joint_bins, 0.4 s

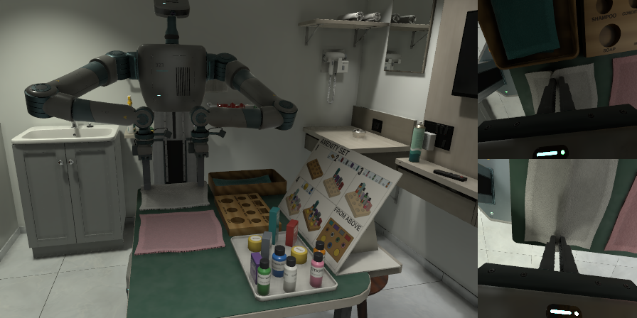R joints 74 33 -98 119 69 -83 -3, 474 -117 56, 0 0 -100, 100 3 0, 10. L joints 64 29 -85 118 -114 93 -1, 470 83 57, 0 0 -100, 100 3 0, 9. Torso joints 786. Base. Camera 1737 -34 525, -94 20 -28, 20 98 2

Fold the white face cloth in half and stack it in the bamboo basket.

142 130 138 138 147 117 132 13 141 127 139 137 147 140 135 12 128 128 128 128
